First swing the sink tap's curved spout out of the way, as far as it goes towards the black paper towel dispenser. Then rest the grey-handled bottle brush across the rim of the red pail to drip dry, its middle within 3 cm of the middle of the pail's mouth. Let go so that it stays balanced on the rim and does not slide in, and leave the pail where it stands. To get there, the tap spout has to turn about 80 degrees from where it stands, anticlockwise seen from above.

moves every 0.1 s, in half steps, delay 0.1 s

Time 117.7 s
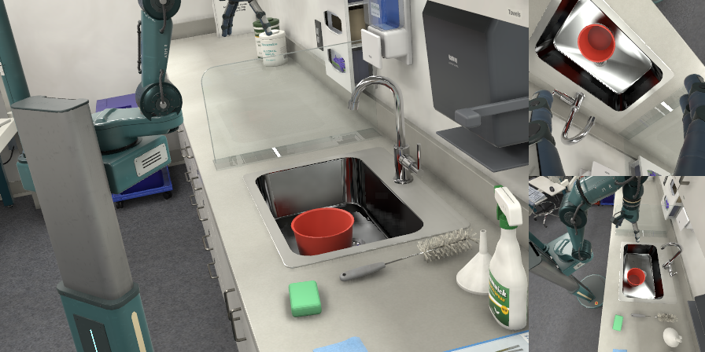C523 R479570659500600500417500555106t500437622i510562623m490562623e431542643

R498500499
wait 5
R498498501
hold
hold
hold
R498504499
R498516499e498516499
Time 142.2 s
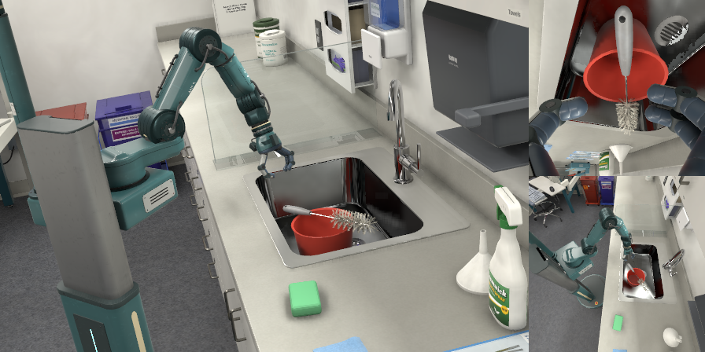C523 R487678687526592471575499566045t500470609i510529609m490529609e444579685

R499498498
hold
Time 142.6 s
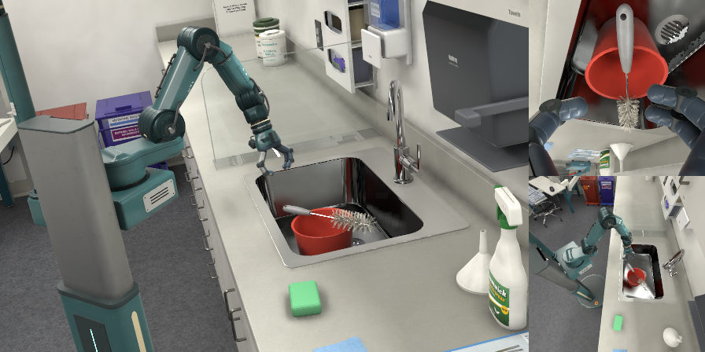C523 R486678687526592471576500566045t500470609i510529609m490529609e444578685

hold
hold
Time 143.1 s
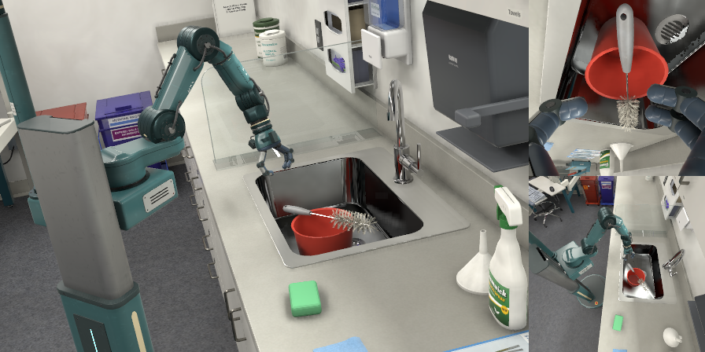C523 R486678687526592471576500566045t500470609i510529609m490529609e444578685

done
